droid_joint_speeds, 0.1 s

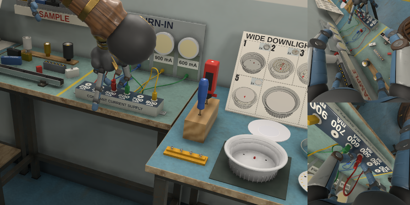R joints 68 56 -118 115 33 -68 -44, 587 -194 854, 33 12 -94, -28 96 2, 24, tips 0 -23 180, 144 0 159, 0 21 179, -146 0 157. L joints 49 23 -38 106 67 -106 34, 648 212 1066, 16 -72 -67, -97 -25 4, 195, tips 0 110 179, 110 0 179, 0 -110 179, -110 0 179. Torso joints 483. Camera -372 -1094 1476, 71 53 -47, 62 -78 6

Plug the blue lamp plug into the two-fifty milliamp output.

[-0.04, 0.19, 0.23, 0.36, 0.22, -0.37, 0.10, 0.89, 0.000, 0.016, -0.001, 0.000, 0.000, 0.000, 0.000, 0.000, 0.000, 0.000, 0.000, 0.000, 0.00, 0.00, 0.00, 0.00, 0.00, 0.00, 0.00, 0.00, 0.000, 0.000, 0.000, 0.000, 0.000, 0.000, 0.000, 0.000, 0.000, 0.000, 0.000, 0.000, 0.000]
